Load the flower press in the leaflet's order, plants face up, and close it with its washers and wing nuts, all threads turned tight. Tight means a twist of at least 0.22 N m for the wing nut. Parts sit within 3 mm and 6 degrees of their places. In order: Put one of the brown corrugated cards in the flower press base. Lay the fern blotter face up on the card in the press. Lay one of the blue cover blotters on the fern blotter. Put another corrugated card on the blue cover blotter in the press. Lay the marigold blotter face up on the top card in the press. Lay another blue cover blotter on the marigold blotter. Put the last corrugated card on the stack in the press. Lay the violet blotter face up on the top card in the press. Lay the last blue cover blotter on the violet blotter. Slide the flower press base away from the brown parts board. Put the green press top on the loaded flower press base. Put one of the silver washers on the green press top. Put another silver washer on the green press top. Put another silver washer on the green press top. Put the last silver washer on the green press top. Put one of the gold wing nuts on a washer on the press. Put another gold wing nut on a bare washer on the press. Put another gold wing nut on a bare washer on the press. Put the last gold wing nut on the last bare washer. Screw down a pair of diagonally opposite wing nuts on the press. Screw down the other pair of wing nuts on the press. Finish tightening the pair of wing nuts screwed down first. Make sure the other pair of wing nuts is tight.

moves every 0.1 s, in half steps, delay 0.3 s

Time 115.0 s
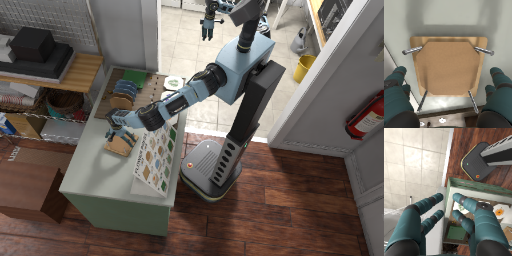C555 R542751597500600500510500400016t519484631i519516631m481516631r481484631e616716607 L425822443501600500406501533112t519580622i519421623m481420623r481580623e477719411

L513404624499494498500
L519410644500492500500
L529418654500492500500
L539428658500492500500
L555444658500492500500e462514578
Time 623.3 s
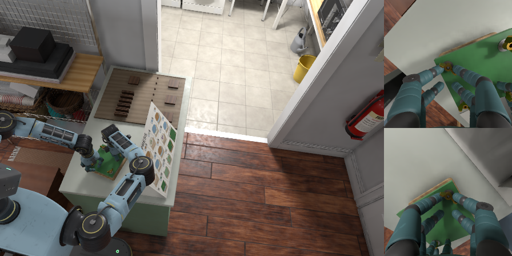C555 R427814413500600500562500422016t519484631i519516631m481515631r481484631e471734356 L399814397499600500569501573015t518516631i519485631m481485631r481515631e335718389

R497498505502552499500i500498500
R498500507502550499500
R498500507500550500500t500501499 L499498496500502500500
R498500507500550500500i500498499 L499498498500504500500
R500498506500550500500
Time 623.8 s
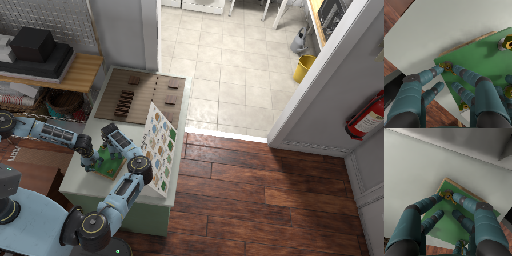C555 R426814415500600500519500402016t519484631i519516631m481515631r481484631e470735356 L399814397500600500570500572015t518516631i519484631m481485631r481515631e335718389

R500498506500550500500
R502498506500550500500 L499500496500502500500
R502498506500550500500
R502498506500550500500 L499500496500502500500
R501498504502540499500t499497501i500501499m500503500r500497500 L499498498500498500500t500502499i500498500m500497500r500503500
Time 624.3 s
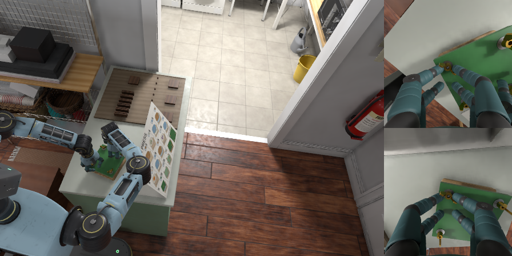C555 R426814417500600500481500402015t519485630i519516631m481515631r481484631e468735357 L400814397500600500571500570015t519515631i519484631m481485631r481515631e335718389

R499498498502500499500 L501498502500470500500t500503499i500497500
R495498491502454499500t500496501i500501499 L504498507500436500500i500497500m500497500r500503500
R495496485500408500500t500498500i500501500 L506496513500400500500t500502500
R496492480500376500500i500501500 L507492517500374500500e510498499
R501476477500360500500 L504476520500360500500e506486500
